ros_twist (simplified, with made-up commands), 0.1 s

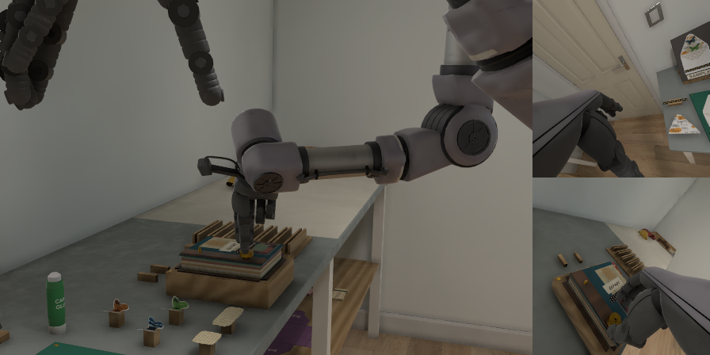R 343 -380 107, 1 0 -100, -16 -99 0, 40, tips 15 19 125, 23 75 125, 5 73 125, -12 41 61, -27 39 55. L 527 210 394, 0 -1 -100, -100 0 0, 96, tips 15 12 123, 26 -105 124, 5 -106 125, -16 -106 122, -40 -102 103. Base. Camera 515 620 407, -20 -96 -18, -98 20 1

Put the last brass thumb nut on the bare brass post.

right_twist: {linear: {x: -0.027, y: -0.135, z: 0.028}, angular: {x: 0.00, y: -0.08, z: 1.31}}
right_gripper: {position: 0.045}
right_thumb: {thumb_x: 0.000, thumb_y: 0.016, thumb_z: 0.004}
right_index: {index_x: 0.000, index_y: 0.000, index_z: 0.000}
right_middle: {middle_x: 0.000, middle_y: 0.000, middle_z: 0.000}
right_ring: {ring_x: 0.000, ring_y: -0.002, ring_z: 0.012}
right_little: {little_x: 0.001, little_y: -0.005, little_z: 0.017}
left_twist: {linear: {x: 0.000, y: 0.000, z: 0.000}, angular: {x: 0.00, y: 0.00, z: 0.00}}
left_gripper: {position: 0.096}
left_thumb: {thumb_x: 0.000, thumb_y: 0.000, thumb_z: 0.000}
left_index: {index_x: 0.000, index_y: 0.000, index_z: 0.000}
left_middle: {middle_x: 0.000, middle_y: 0.000, middle_z: 0.000}
left_ring: {ring_x: 0.000, ring_y: 0.000, ring_z: 0.000}
left_little: {little_x: 0.000, little_y: 0.000, little_z: 0.000}
cmd_vel: {linear: {x: 0.000, y: 0.000}, angular: {z: 0.00}}
